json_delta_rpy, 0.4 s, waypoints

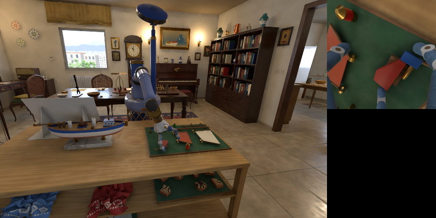R 688 140 42, 4 38 -93, -9 -92 -38, 119, tips 0 -68 146, 59 34 147, -58 34 147. Base. Camera 1471 -47 507, -93 19 -31, 19 98 2

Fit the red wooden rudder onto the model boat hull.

{"arm": {"position": {"x": 0.1, "y": 0.0, "z": 0.4}, "rotation": {"roll": -0.2, "pitch": 0.2, "yaw": 0.0}, "grip": 0.67, "thumb": {"thumb_x": 0.0, "thumb_y": -0.5, "thumb_z": 0.3}, "index": {"index_x": -10.0, "index_y": -6.0, "index_z": 0.0}, "middle": {"middle_x": 10.0, "middle_y": -5.0, "middle_z": 0.0}}, "base": {"forward": 0.0, "left": 0.4, "turn_left": 0.0}}
